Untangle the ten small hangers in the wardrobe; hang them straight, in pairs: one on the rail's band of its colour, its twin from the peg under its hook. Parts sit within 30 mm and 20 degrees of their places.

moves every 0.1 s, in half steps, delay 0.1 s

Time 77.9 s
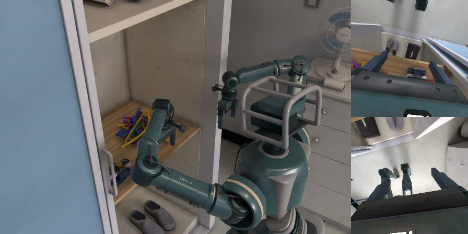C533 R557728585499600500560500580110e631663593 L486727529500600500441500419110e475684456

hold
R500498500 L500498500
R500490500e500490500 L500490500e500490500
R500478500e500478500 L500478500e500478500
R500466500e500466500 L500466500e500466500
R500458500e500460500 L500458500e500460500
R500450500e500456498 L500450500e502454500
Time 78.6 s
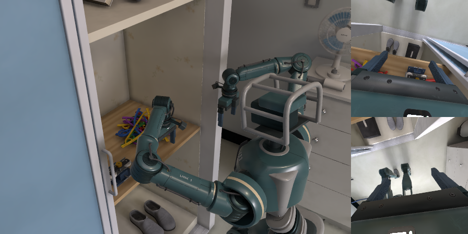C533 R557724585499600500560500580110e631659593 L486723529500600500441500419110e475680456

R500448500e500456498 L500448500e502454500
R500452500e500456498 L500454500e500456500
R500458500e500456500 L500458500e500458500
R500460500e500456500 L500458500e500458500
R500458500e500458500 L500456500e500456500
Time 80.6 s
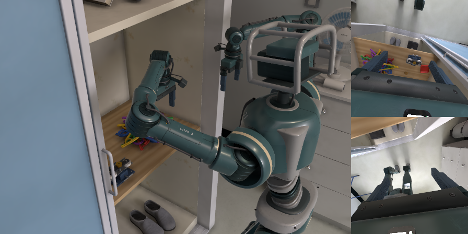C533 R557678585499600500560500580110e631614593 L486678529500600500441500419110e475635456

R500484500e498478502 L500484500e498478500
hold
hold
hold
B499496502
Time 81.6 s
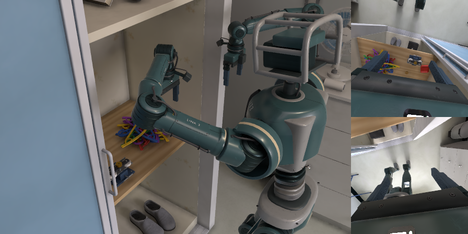C533 R561674588499600500558500581110e634609598 L490674531500600500442500418110e481631458

hold
hold
hold
hold
hold
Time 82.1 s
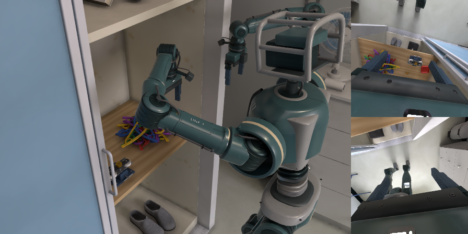C533 R562674589500600500558500582110e636609599 L492674531500600500443500418110e483631459

hold
hold
R498508500500506500480 L501504504506498499460
R498520502500514502500 L502510511517494497460
R495540503499528504500 L507522519532486493460
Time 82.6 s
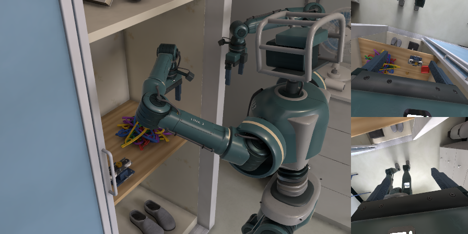C533 R562675589499600500559500581106e635609599 L492674532500600502443501418106e483631458

R497556508501540508500 L515532531546480489463
R506576515501550516500 L528544539558474483500
R514588525500554524500 L536552542565470476500
R520594528494552534500 L540552541568470471500
R518592527490546539500 L539548537567472464500e497580422
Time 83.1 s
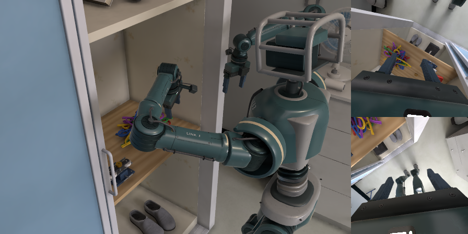C533 R563691592489599502583508555090e639613601 L497683540508590543462542418061e479643444

R511586522485536540500 L532540530566476458500e504578424
R499580518486530538500e566594519 L521530522564476456500
R486574510484524538500e545580511 L508520513562476454500
R477568502482518536500e527566510 L499512508560478453500
R474554498485512528500 L494506501552482458500
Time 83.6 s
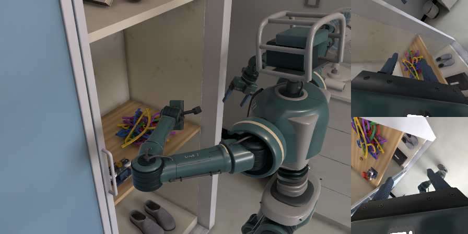C533 R564713596455589498587544524090e657635607 L504693547517547587503588452060e480663426

R475540494489510520500 L492502497540486466500
R473534491489508518500 L489500494533488469500
R469532489489510516500 L487502492532486469500
R466530486489510516500 L484502487530486468500
R462528482489510516500 L481504483530484466500
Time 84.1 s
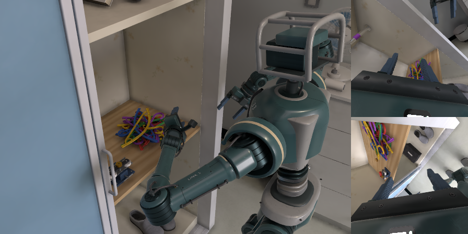C533 R556724594437578492577563509090e660654610 L502693546513507599537592489060e488687418

R456530474489512516500e497624491 L478506474532480463500
R449530467489516516500e489638482 L475510467533478459500
R442526458487518516500e477650468 L472510459536476455500e585576478
R436522447486524514500e462664449 L472516447538470452500e597570476
R432516434484532512500 L473524431543464448500e610566474
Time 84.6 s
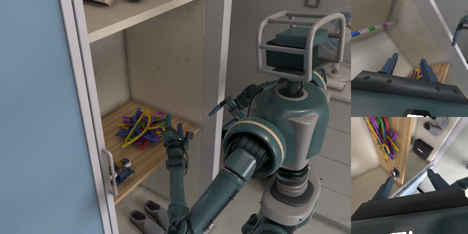C533 R544731586425566493567574493090e658687607 L496694539494477597565573521060e506709412

R434502422483540507500 L479528418549462449500e609552475
R444488422480544501500 L484528412551464452500
R459476428477546494500 L489526417549470459500
R475472443475540490500 L495520432541478470500
R488478462481528491500 L499512457527488482500
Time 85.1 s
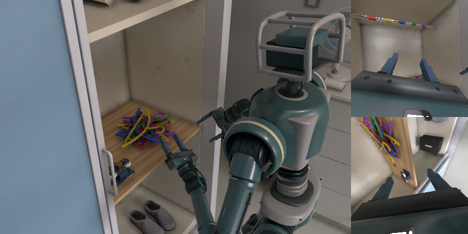C533 R528730568423564509556572459090e636725584 L491700519452453574574524563060e531721406

R495488479489516492500 L499506480516494488500
R499494492495508495500 L499502494
L500500498
hold
hold
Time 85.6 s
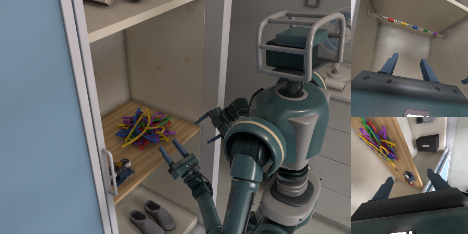C533 R527727562428569513552565444090e624732576 L490702513442449564571507570060e535722405

hold
B502499500
B510496500
B523491500
R498502502 L497502504500500498500 B537486500
B548481500
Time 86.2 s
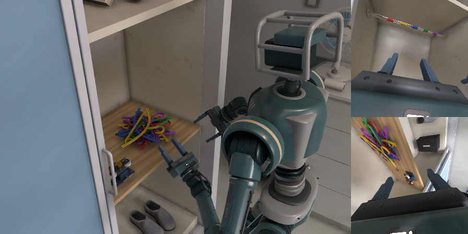C533 R525726565428568513552565445090e622732580 L488702516443448564571507570060e533722409

B555479500
B556478500
B552480500
B544482500
B532487500
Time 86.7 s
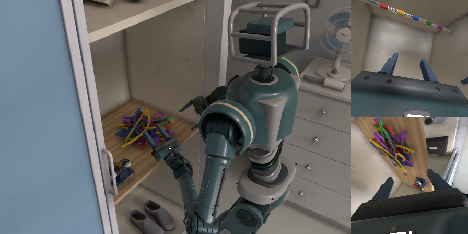C533 R508727590428569513552565444090e606732604 L471702541442449564571507570060e517722433

B518493500
hold
hold
hold
hold
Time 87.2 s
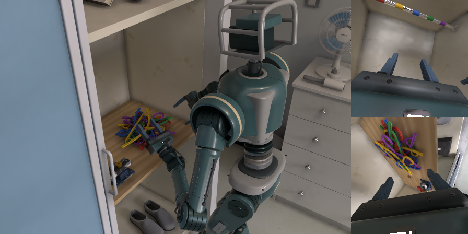C533 R503727598428569513552565444090e601732612 L466702548442449563571506570060e512722441

hold
hold
hold
R490504496496500497460
R477508490492500497460
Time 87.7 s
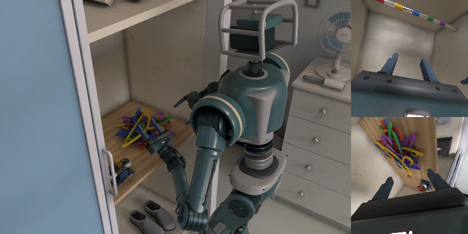C533 R503727598429569513552565444090e601732612 L466702548442449563571507570060e512722441

R455516480485500493460
R434524471478500488460
R413530461470500485460
R400534455462500482466e394496464
R396536452459502477500e388484465
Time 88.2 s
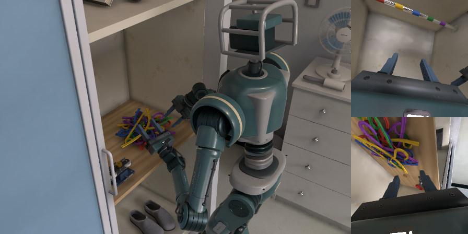C533 R487732591435576499558548434049e586733606 L466702548442449563571507570060e512722441

R393536458462504473500
R395536471467502468500
R401536488473500465500
R417530511484494463500
R436526532496488465500
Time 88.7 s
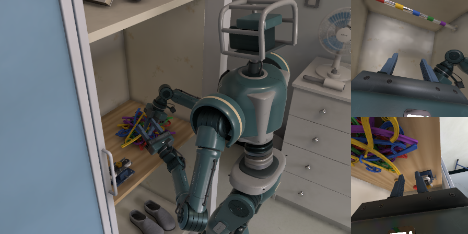C533 R460742583459588476565510425029e556725599 L466702548442449563571506570060e512722441

R455518549505484468500
R470514558510482473500
R483508554511484480500
R494506537508488487500
R499502520505494495500
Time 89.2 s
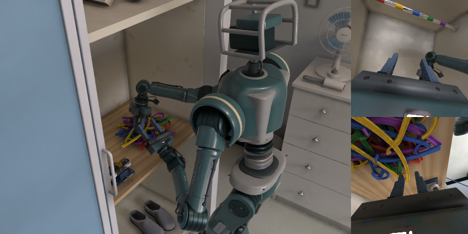C533 R451746596486596478575496435029e535703602 L466702548442449563571506570060e512722441

R500500510
R499500504502498500500
hold
hold
hold
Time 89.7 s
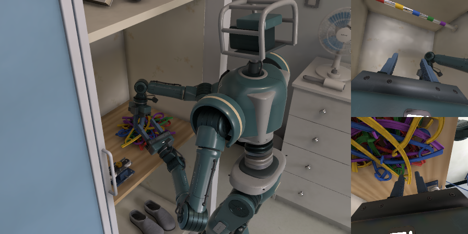C533 R451746597488597479577496437029e533700603 L466702548442449563571507570060e512722441

R500508500500502500500
R500520498
R501534496502504500500
R501544496
R500542498
R502534500500502500500
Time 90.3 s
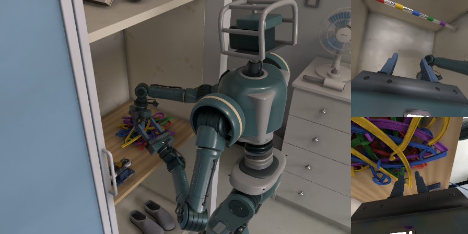C533 R451753597487597480576497435029e533702601 L466702548442449563571507570060e512722441

R502522502
R502514502
R502506502
hold
hold
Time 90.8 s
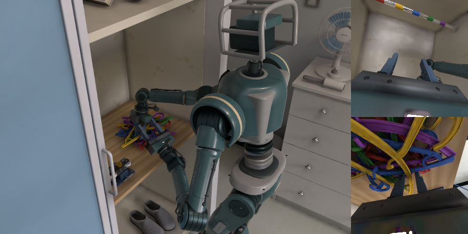C533 R451758597487597480575497434029e534703601 L466702548442449563571507570060e512722441

R500500500500500500472
hold
hold
hold
hold
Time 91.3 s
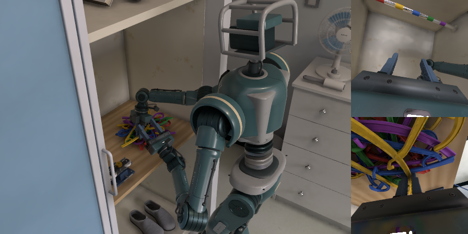C533 R451758597487597480575497434011e534703601 L466702548442449563571507570060e512722441

hold
R500498500
R500490500
R500480500
R500466502
R500456502
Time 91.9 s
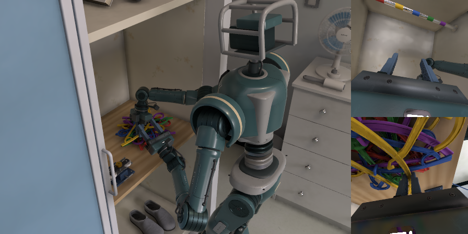C533 R451756597487597480575497434010e534703601 L466702548442449563571507570060e512722441

R500460500
R500472500
R500486500
hold
hold
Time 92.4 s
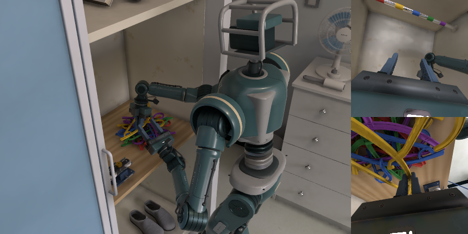C533 R451748597487597480575497434010e534702602 L466702548442449563571507570060e512722441

hold
hold
R500500498
hold
R500500498
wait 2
R498498500502490502500 L500500500500500498476
R494492501503478505500 L500502502501498494500
R489484502506460511500 L497504504502498490500
R488478502508442515500 L495506503503498484500
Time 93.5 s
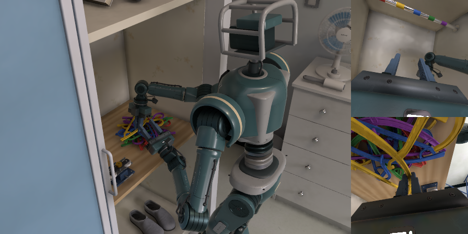C533 R451747597487597480582500443010e533702602 L466702549440450563571504571044e513722441

R485472504511426518500e489472516 L495508503503496480500
R481468503513416520500 L495508503504496478500
R481468503515410523500 L495508503506498477500
R482468501516408523500 L493510503506498477500
R480468501518408523500 L494510501506498477500
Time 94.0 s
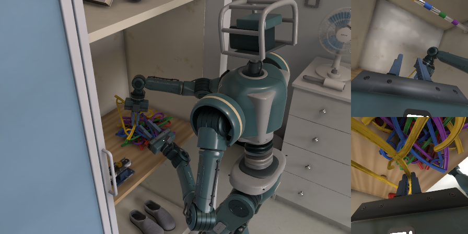C533 R447740598484597481598518511010e531695605 L465704550430460560568489572036e519725444

R480470499520408524500 L496510499508498477500
R480470499520408524500 L496510497508500477500
R480472497520408524500 L496510497508500477500
R481472495523408522500 L497510495510500477500
R479474492525408522500 L497512495510500477500
